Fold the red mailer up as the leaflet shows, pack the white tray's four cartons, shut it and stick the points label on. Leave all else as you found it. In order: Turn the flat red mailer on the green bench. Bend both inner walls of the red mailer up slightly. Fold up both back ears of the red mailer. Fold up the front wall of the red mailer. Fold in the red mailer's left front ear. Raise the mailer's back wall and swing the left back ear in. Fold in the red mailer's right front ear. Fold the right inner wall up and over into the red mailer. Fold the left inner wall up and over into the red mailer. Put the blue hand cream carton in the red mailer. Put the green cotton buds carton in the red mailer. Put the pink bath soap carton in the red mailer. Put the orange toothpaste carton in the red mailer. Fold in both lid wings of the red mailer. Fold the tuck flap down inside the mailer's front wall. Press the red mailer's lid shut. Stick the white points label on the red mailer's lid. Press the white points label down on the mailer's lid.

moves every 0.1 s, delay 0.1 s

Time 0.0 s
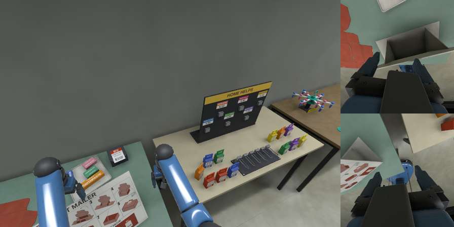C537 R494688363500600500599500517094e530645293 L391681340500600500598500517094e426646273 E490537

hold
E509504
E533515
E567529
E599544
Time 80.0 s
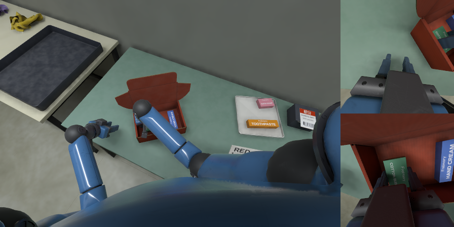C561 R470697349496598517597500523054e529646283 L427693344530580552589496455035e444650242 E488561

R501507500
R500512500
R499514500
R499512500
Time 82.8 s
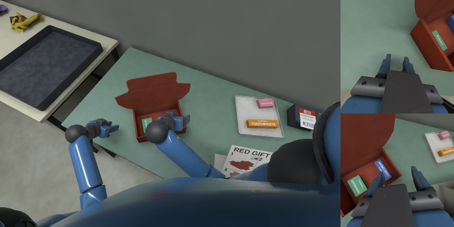C561 R514661342539569561592471474076e550650263 L427693345530580552589496455035e444650242 E488561

R548471535507518493500
R543472541505519493500
R539474547504519494500
R536476551503517495500
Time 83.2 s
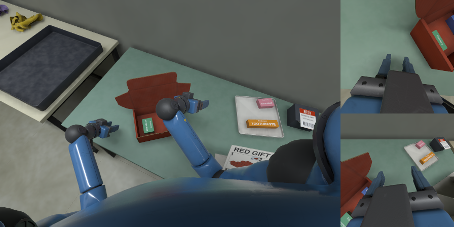C561 R534649358561559552578466447076e544650270 L427693345530580552589496455035e444650242 E488561

R535480553502516496500
R534483554501516497500
R533488555501515499500
R533493555501514500500
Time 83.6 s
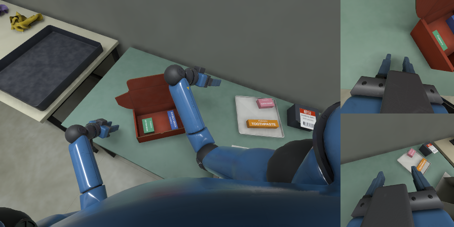C561 R549641381575555536561464429076e536645291 L427693345530580552589496455035e444650242 E488561

R535499555501513502500
R537505553501512504500
R540512549501511506500
R543519544502510508500
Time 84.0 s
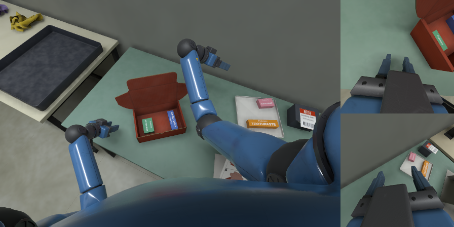C561 R564642404579558521547467418076e536633315 L427693344530580552589496455035e444650242 E488561

R546527536503510511500
R549532525503509513500
R551536511503509514500
R552539498504509514500
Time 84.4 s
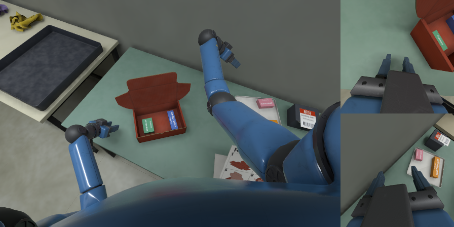C561 R584654418571570512538476411076e545620330 L427693344530580552589496455035e444650242 E488561

R551539485504508514500
R549536477504508514500
R547533471504508512500
R547531468503508511500
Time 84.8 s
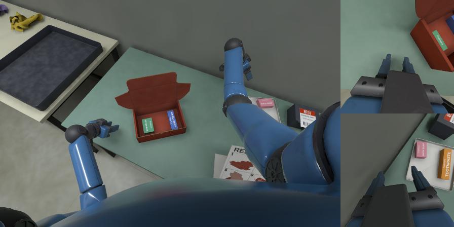C561 R606671411556583507529489405076e559621329 L427693344530580552589496455035e444650242 E488561

R547529466503509511500
R547526466503509510500
R547524466502509510500
R546520468502508509500
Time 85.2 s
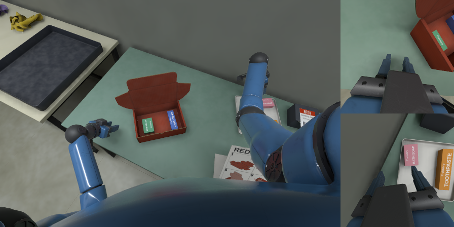C561 R627683396543590505518497402076e571627320 L427693345530580552589496455035e444650242 E488561

R536514475501507507500
R523510483501505504500
R511504493501502502500 L499500500
R503500498
